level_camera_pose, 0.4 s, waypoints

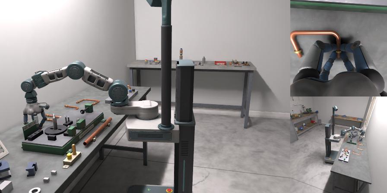R -673 590 1339, 0 100 0, -84 0 -55, 16, tips 0 -18 156, 17 0 156, 0 17 156, -18 0 156. Base. Camera 606, -1 29 96, 100 2 0
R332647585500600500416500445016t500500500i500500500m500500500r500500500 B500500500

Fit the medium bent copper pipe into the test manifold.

R329647587500600500416500445001t500512493i480500488m500481489r519500489
